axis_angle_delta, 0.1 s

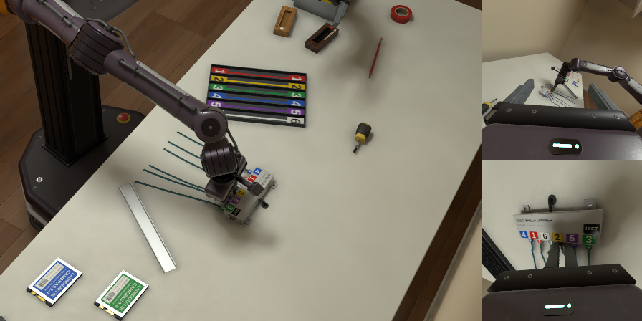R 657 -147 818, -8 36 -93, 17 -91 -37, 9. L 577 230 1097, 37 -93 -7, -83 -36 42, 110. Camera 1349 -1085 2309, -38 52 -76, 76 64 7

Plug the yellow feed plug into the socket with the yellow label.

right position: 0.5 0.1 0.0; rotation: 0.02 -0.98 -0.21 1.1; gripper: 0.0
left position: 0.1 0.0 -0.1
